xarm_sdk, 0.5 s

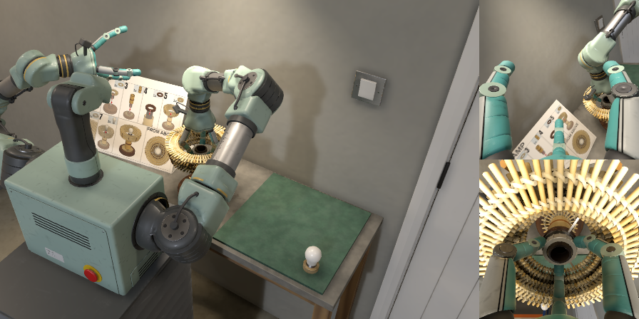R 494 14 181, -1 0 -100, 80 -60 0, 49, tips 0 -32 146, 29 17 146, -28 16 146. L 430 203 463, 79 -61 -7, -61 -79 0, 142, tips 0 82 147, 71 -41 147, -71 -41 147. Base. Camera -493 -588 1034, 72 34 -61, 45 -89 3
right.set_servo_cartesian([494.0, 14.1, 181.0, -179.8, 0.3, 52.9])
right.set_gripper_position(295)
right.move_thumb(0.0, -31.9, 146.0)
right.move_index(29.1, 17.0, 145.9)
right.move_middle(-28.2, 16.1, 146.0)
left.set_servo_cartesian([429.7, 203.0, 463.0, 176.5, -86.0, -34.3])
left.set_gripper_position(850)
left.move_thumb(0.0, 82.0, 146.6)
left.move_index(71.1, -41.0, 146.5)
left.move_middle(-71.1, -41.0, 146.5)
base.move(0.0, 0.0, 0.0)

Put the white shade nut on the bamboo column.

right.set_servo_cartesian([494.6, 13.7, 178.6, -179.9, 0.3, 22.6])
right.set_gripper_position(205)
right.move_thumb(0.0, -21.5, 142.8)
right.move_index(12.3, 10.7, 140.8)
right.move_middle(-13.0, 9.4, 141.0)
left.set_servo_cartesian([430.0, 203.1, 462.8, 177.0, -85.9, -34.8])
base.move(0.2, 0.1, 0.0)
